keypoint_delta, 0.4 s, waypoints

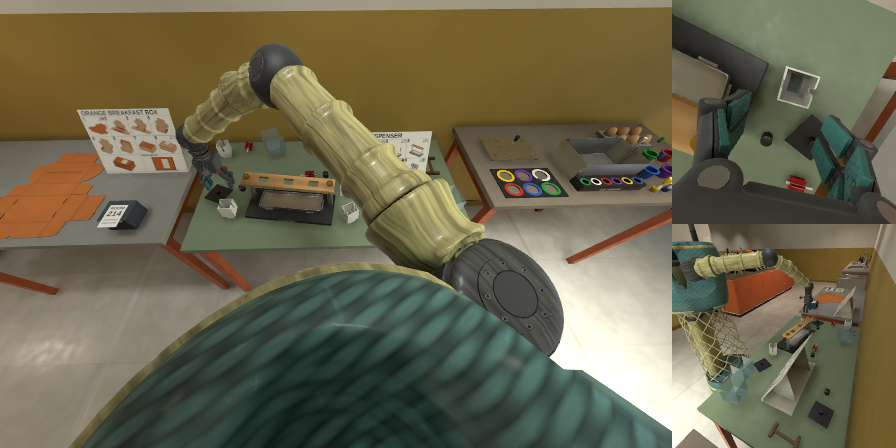R -492 712 660, 1 100 -1, -100 1 -5, 82. Base. Head -34 57. Camera 1635, 0 84 54, 100 0 0

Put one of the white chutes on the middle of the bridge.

R481540485501501498501501501 B500500500 E501500
